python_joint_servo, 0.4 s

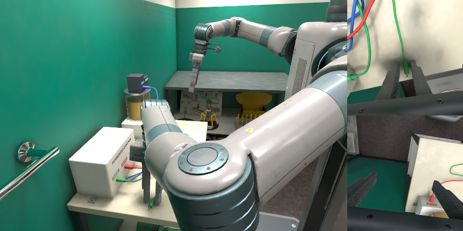R joints 107 58 -101 128 -90 84 -113, 514 -282 183, 17 1 -99, -5 100 0, 128. L joints 74 51 -88 115 70 -98 151, 534 326 15, 2 24 -97, -100 7 0, 25. Torso joints 714. Camera 350 751 490, 23 -88 -41, -97 -24 -3
right.servo_j([1.870, 1.015, -1.758, 2.235, -1.567, 1.458, -1.975])
right.gripper.move(0.128)
left.servo_j([1.298, 0.893, -1.527, 2.015, 1.221, -1.704, 2.629])
left.gripper.move(0.025)
torso.move(0.714)

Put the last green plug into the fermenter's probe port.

left.servo_j([1.297, 0.892, -1.528, 2.015, 1.221, -1.703, 2.630])
left.gripper.move(0.000)
